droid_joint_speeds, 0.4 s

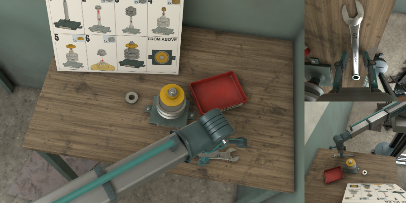R joints -40 83 167 167 0 -84 30, 652 508 23, -1 0 -100, 17 -98 0, 42. Torso joints 654. Base. Camera 548 203 1008, -7 42 -91, 99 17 0

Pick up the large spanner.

[0.00, -0.01, 0.001, 0.001, 0.00, 0.01, 0.00, 0.57, 0.000, 0.000, 0.000, 0.000]
